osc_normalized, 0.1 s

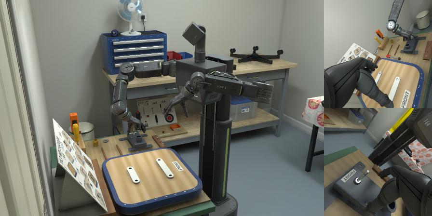R 424 -148 82, 1 5 -100, -97 26 0, 81, tips 13 -10 103, 20 89 104, 5 89 105, -8 34 55, -18 33 50. L 431 252 330, 0 0 -100, -71 70 0, 81, tips 13 10 103, 18 -89 104, 3 -90 105, -11 -90 102, -24 -88 86. Base. Camera 1274 1292 890, -55 -75 -36, -81 59 -1

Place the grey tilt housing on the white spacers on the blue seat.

[0.002, 0.001, -0.056, 0.000, 0.000, 0.000, -1.00, 0.000, 0.000, 0.000, 0.000, 0.000, 0.000, 0.000, 0.000, 0.000, 0.000, 0.000, 0.000, 0.000, 0.000, 0.000, 0.000, 0.000, 0.000, 0.000, 0.000, 0.000, -1.00, 0.000, 0.000, 0.000, 0.000, 0.000, 0.000, 0.000, 0.000, 0.000, 0.000, 0.000, 0.000, 0.000, 0.000, 0.000, 0.000, 0.000, 0.000]
